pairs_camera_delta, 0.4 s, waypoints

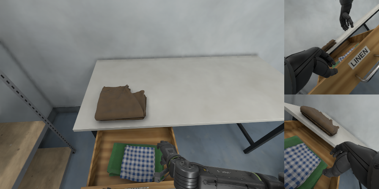R 82 271 576, -15 60 79, -10 -80 59, 49, tips 13 9 105, 18 71 106, 3 70 106, -11 71 102, -23 73 91. L -123 413 514, 16 23 96, -16 96 -21, 11, tips 13 -27 105, 18 -50 105, 4 -52 105, -10 -51 102, -23 -53 92. Base. Head 0 46. Camera 1454, 0 -70 -72

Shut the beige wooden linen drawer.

R: position x=+0 y=+0 z=+0 grip=+1 thumb thumb_x=+0 thumb_y=+0 thumb_z=+0 index index_x=+0 index_y=+0 index_z=+0 middle middle_x=+0 middle_y=+0 middle_z=+0 ring ring_x=+0 ring_y=+0 ring_z=+0 | L: position x=+2 y=+46 z=+46 rotation rx=+4.5 ry=-3.3 rz=-1.8 grip=-11 thumb thumb_x=+0 thumb_y=-5 thumb_z=+0 index index_x=+0 index_y=+5 index_z=+0 middle middle_x=+0 middle_y=+4 middle_z=-1 ring ring_x=+0 ring_y=+6 ring_z=+0 little little_x=+0 little_y=+7 little_z=+0 | base forward=+0 left=+0 turn_left=+0.0
